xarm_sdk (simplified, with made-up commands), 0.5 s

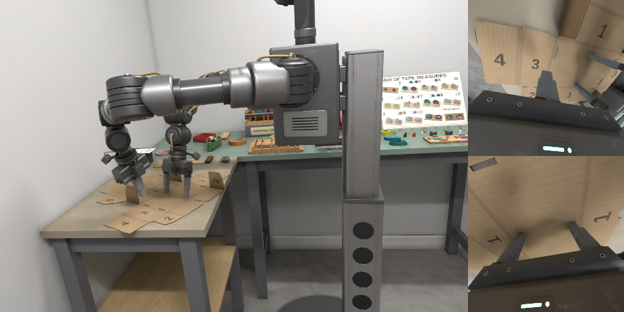R 524 68 897, 9 25 -96, -94 33 0, 90. L 578 199 953, -7 -23 -97, -32 -92 24, 0. Base. Camera -28 1085 1365, 28 -91 -30, -96 -27 -10
right.set_servo_cartesian([524.4, 68.4, 896.8, 180.0, 15.3, -109.3])
right.set_gripper_position(694)
left.set_servo_cartesian([578.3, 198.7, 953.1, 166.2, -0.4, -19.0])
left.set_gripper_position(0)
base.move(0.0, 0.0, 0.0)

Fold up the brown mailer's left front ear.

right.set_servo_cartesian([524.2, 68.3, 885.7, 179.8, 15.1, -109.2])
right.set_gripper_position(697)
left.set_servo_cartesian([509.2, 281.0, 908.8, 179.9, 0.1, -19.1])
left.set_gripper_position(1)
base.move(-0.1, 0.0, 0.0)
